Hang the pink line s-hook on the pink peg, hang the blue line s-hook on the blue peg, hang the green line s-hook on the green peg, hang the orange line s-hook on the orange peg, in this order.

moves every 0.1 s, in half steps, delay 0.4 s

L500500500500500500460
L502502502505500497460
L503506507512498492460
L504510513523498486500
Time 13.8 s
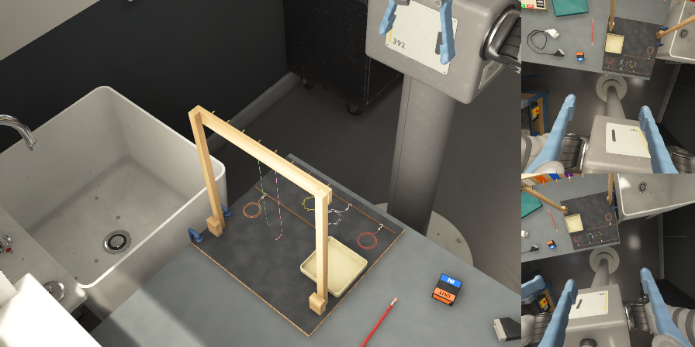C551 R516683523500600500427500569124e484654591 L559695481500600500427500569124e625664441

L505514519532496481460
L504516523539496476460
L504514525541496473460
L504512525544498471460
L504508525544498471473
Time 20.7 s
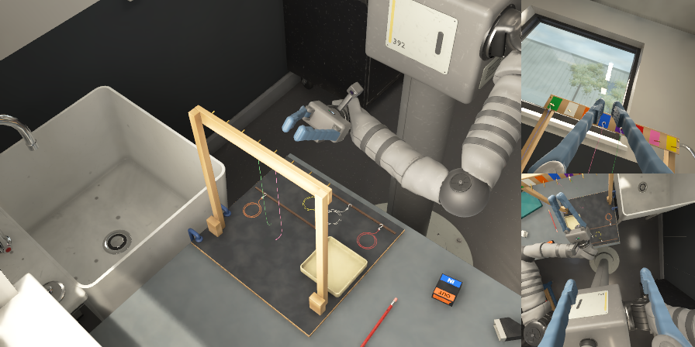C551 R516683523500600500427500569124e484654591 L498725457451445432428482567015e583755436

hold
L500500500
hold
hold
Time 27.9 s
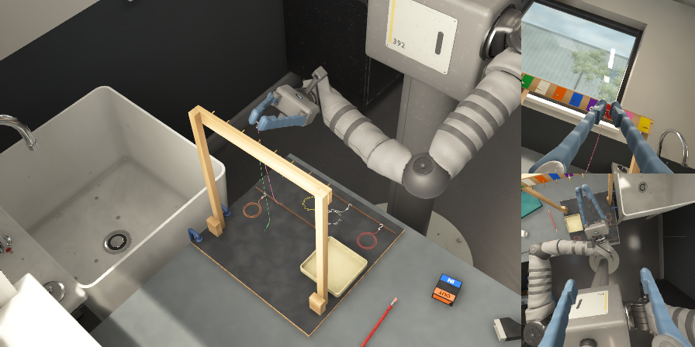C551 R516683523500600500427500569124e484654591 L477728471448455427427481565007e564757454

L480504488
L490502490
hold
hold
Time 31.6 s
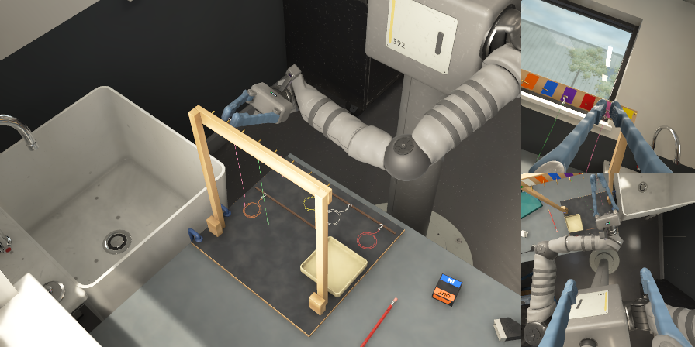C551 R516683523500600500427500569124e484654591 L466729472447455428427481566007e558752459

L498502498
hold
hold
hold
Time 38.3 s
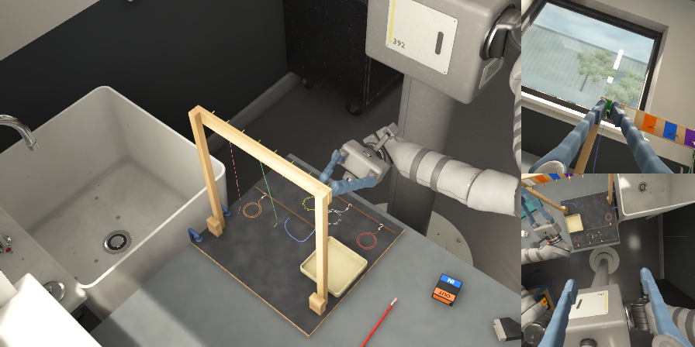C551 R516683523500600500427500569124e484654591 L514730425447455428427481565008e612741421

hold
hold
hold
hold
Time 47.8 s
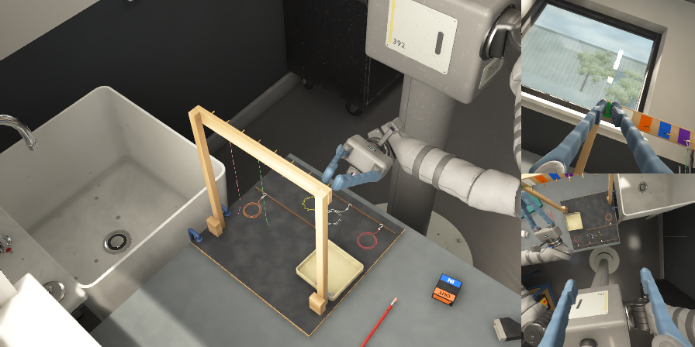C551 R516683523500600500427500569124e484654591 L516729428447455428427481565007e613743421

hold
hold
hold
hold
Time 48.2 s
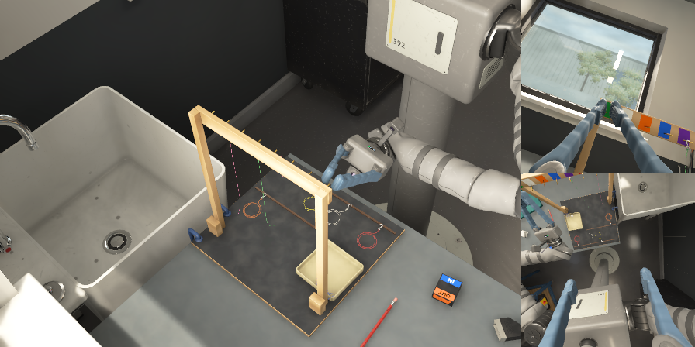C551 R516683523500600500427500569124e484654591 L516729428447455428427481565007e613743421

hold
hold
hold
hold
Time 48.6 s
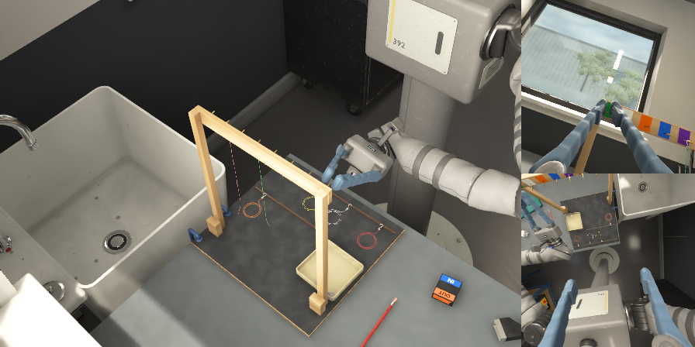C551 R516683523500600500427500569124e484654591 L516729428447455428427481565007e613743421

hold
hold
hold
hold
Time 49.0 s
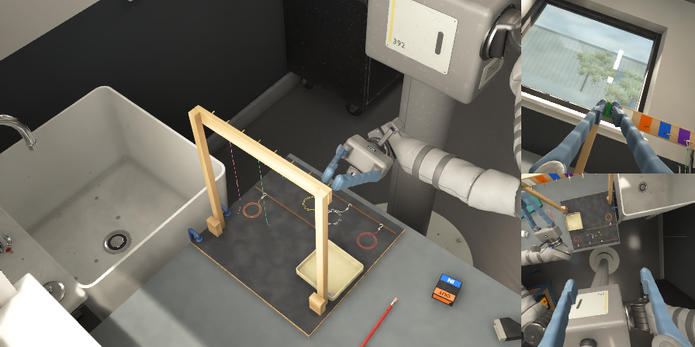C551 R516683523500600500427500569124e484654591 L516729427447455428427481565007e613743421

hold
hold
hold
hold
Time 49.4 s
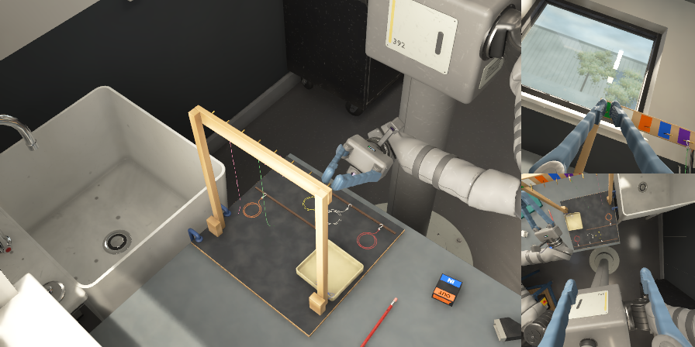C551 R516683523500600500427500569124e484654591 L516729427447455428427481565007e613743421

hold
hold
hold
hold
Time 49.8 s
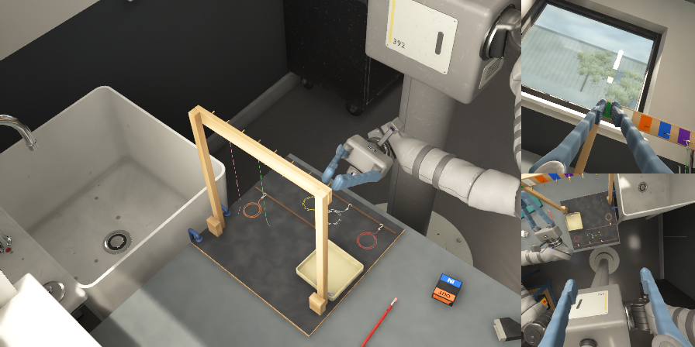C551 R516683523500600500427500569124e484654591 L516729427447455428427481565007e613743421

hold
hold
hold
hold
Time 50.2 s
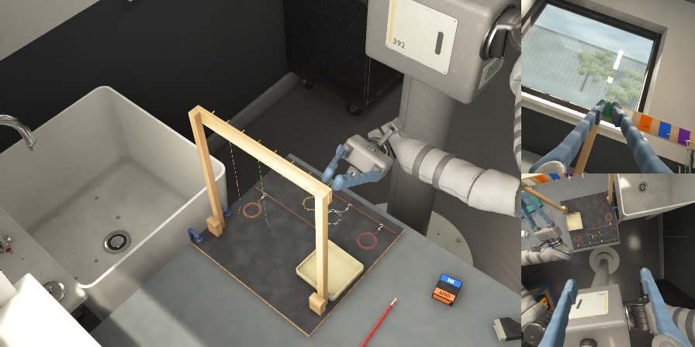C551 R516683523500600500427500569124e484654591 L516729427447455428427481565007e613743421

hold
hold
hold
hold
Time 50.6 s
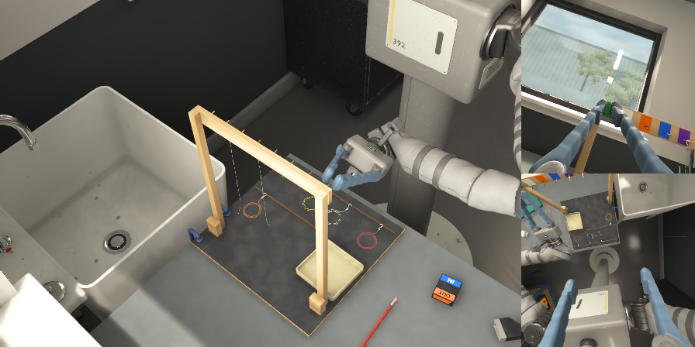C551 R516683523500600500427500569124e484654591 L516729428447455428427481565007e613743421

hold
hold
hold
hold
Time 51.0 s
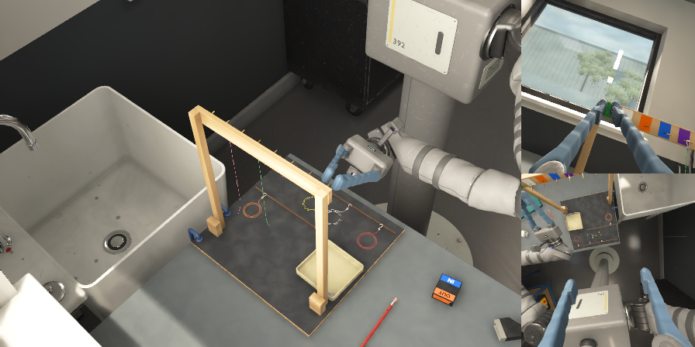C551 R516683523500600500427500569124e484654591 L516729427447455428427481565007e613743421

hold
hold
hold
hold
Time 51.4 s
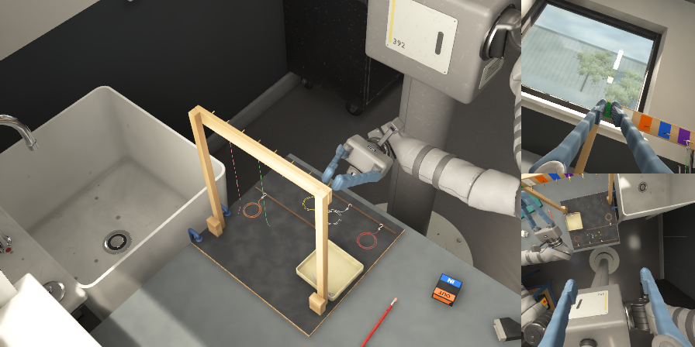C551 R516683523500600500427500569124e484654591 L516729428447455428427481565007e613743421

hold
hold
hold
hold
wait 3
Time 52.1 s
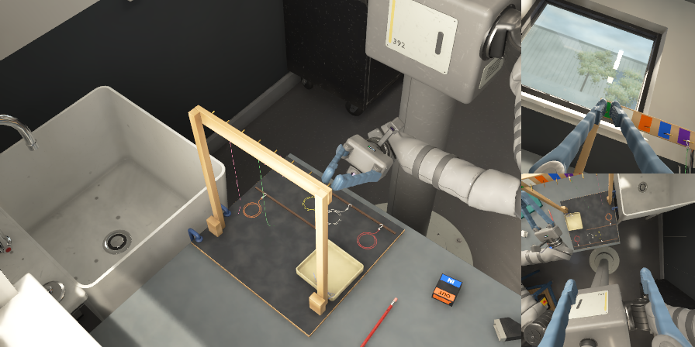C551 R516683523500600500427500569124e484654591 L516729428447455428427481565007e613743421

hold
hold
hold
hold
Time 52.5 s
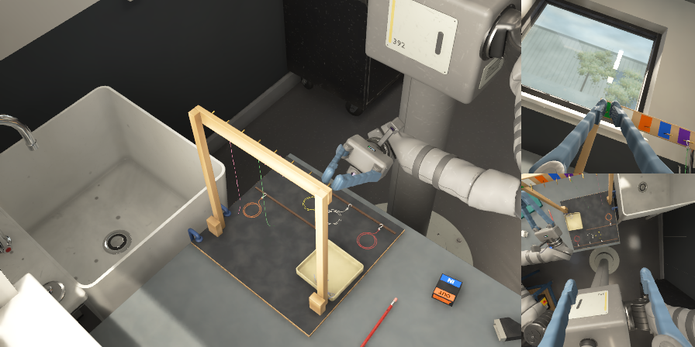C551 R516683523500600500427500569124e484654591 L516729428447455428427481565007e613743421

hold
hold
hold
hold
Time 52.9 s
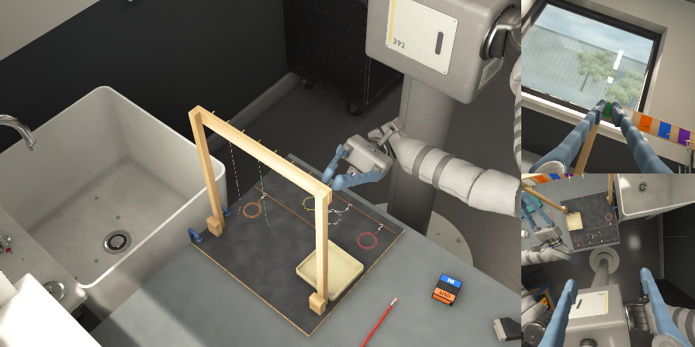C551 R516683523500600500427500569124e484654591 L516729427447455428427481565007e613743421

hold
hold
hold
hold
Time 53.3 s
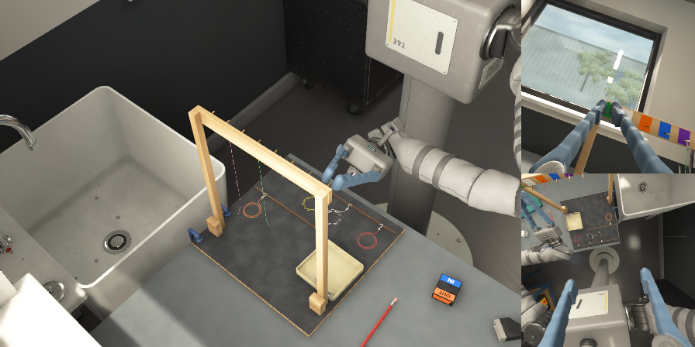C551 R516683523500600500427500569124e484654591 L516729428447455428427481565007e613743421

hold
hold
hold
hold
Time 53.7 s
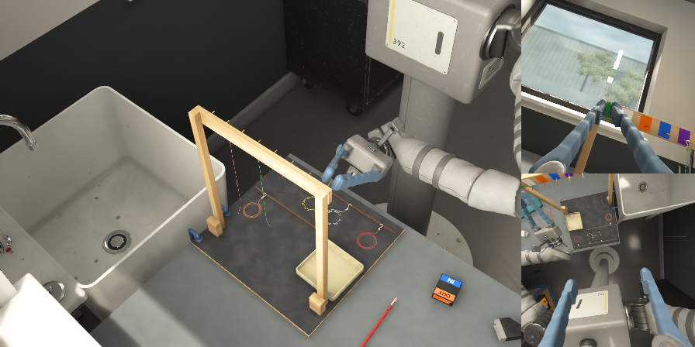C551 R516683523500600500427500569124e484654591 L516729427447455428427481565007e613743421

hold
hold
hold
hold
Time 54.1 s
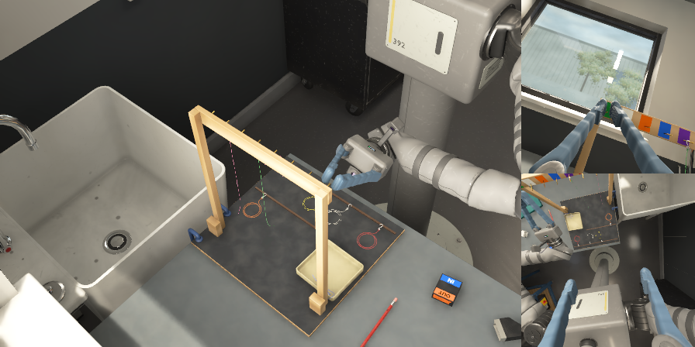C551 R516683523500600500427500569124e484654591 L516729428447455428427481565007e613743421

hold
hold
hold
hold
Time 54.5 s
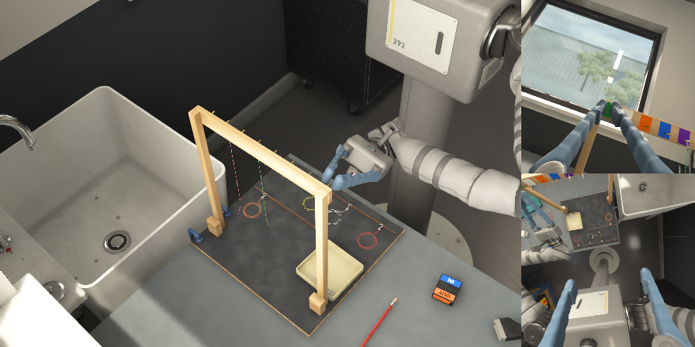C551 R516683523500600500427500569124e484654591 L516729428447455428427481565007e613743421

hold
hold
hold
hold
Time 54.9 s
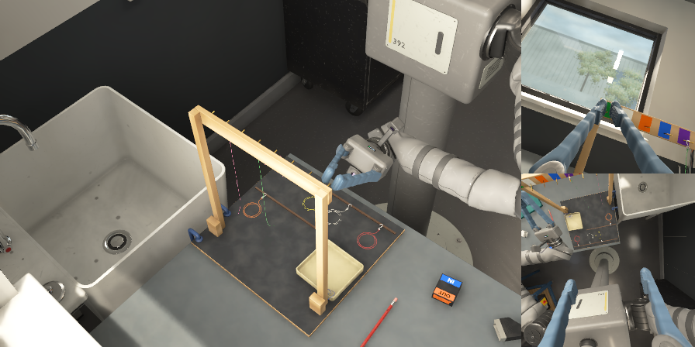C551 R516683523500600500427500569124e484654591 L516729428447455428427481565007e613743421

hold
hold
hold
hold
